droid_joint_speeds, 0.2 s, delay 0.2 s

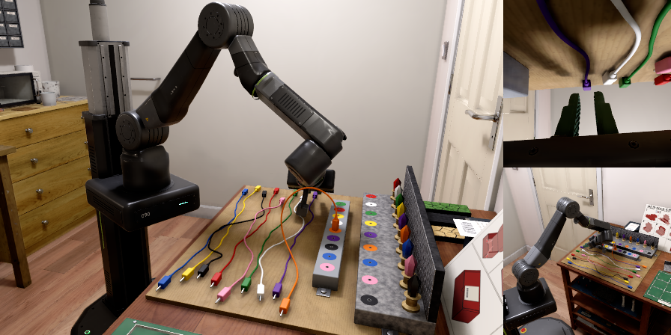R joints -12 56 68 52 85 52, 536 235 45, -42 71 -56, -86 -52 0, 17. Torso joints 391. Camera 1119 -547 407, -69 66 -30, 69 73 0

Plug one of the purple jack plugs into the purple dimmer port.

[-0.08, 0.03, 0.09, 0.08, -0.16, -0.03, 0.85, 0.000]
